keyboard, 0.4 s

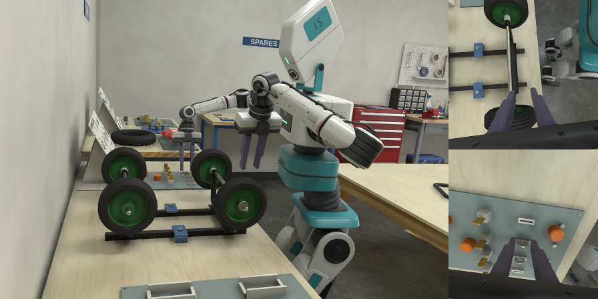R -136 493 1746, 8 95 -30, 96 1 27, 34. L 101 298 1156, -6 95 30, 94 -4 34, 34. Base. Camera 533, 2 22 98, 100 -8 0

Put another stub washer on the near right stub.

R> f16 s1
